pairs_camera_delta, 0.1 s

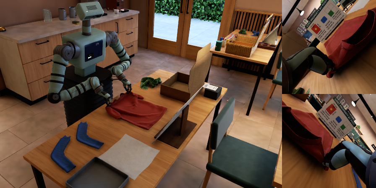R -236 79 1671, 15 91 38, 81 10 -57, 0, tips 13 26 104, 18 38 104, 4 37 104. L -102 -17 1844, 16 91 38, -81 -10 57, 0, tips 10 -31 104, 18 -37 104, 3 -38 105. Base. Camera 968, 2 -87 -50

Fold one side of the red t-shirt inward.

R: position x=-9 y=+3 z=+9 rotation rx=+0.4 ry=-0.2 rz=+0.4 thumb thumb_x=+5 thumb_y=+36 thumb_z=-19 index index_x=-3 index_y=-22 index_z=-14 middle middle_x=+0 middle_y=-8 middle_z=-6 | L: position x=-9 y=+3 z=+9 rotation rx=+0.4 ry=-0.2 rz=+0.4 thumb thumb_x=+7 thumb_y=-32 thumb_z=-18 index index_x=-4 index_y=+20 index_z=-13 middle middle_x=+2 middle_y=+12 middle_z=-7 | base forward=+0 left=+0 turn_left=+0.0
